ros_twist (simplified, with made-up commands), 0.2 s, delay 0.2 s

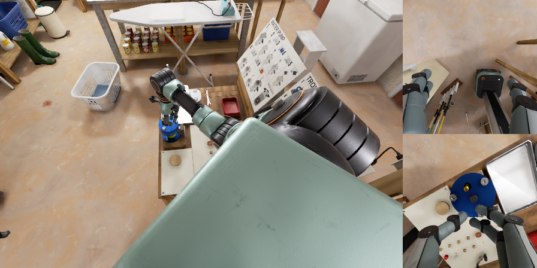R 532 -361 991, 1 0 -100, 38 -93 0, 8, tips 0 -13 145, 12 18 146, -12 6 144. L 551 336 1086, 0 0 -100, 0 -100 0, 126, tips 0 75 145, 12 -74 147, -12 -74 147. Base. Head -50 57. Camera 99 -55 1674, 35 -42 -84, -76 -64 0

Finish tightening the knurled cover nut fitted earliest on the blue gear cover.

right_twist: {linear: {x: 0.012, y: 0.049, z: -0.019}, angular: {x: 0.00, y: 0.01, z: -0.18}}
right_gripper: {position: 0.017}
right_thumb: {thumb_x: 0.000, thumb_y: 0.000, thumb_z: 0.000}
right_index: {index_x: 0.000, index_y: -0.005, index_z: -0.002}
right_middle: {middle_x: 0.000, middle_y: 0.000, middle_z: 0.000}
left_twist: {linear: {x: 0.001, y: 0.002, z: -0.001}, angular: {x: 0.00, y: 0.00, z: 0.00}}
left_gripper: {position: 0.126}
left_thumb: {thumb_x: 0.000, thumb_y: 0.000, thumb_z: 0.000}
left_index: {index_x: 0.000, index_y: 0.000, index_z: 0.000}
left_middle: {middle_x: 0.000, middle_y: 0.000, middle_z: 0.000}
cmd_vel: {linear: {x: 0.000, y: 0.000}, angular: {z: 0.00}}
head: {pan: 0.00, tilt: 0.00}
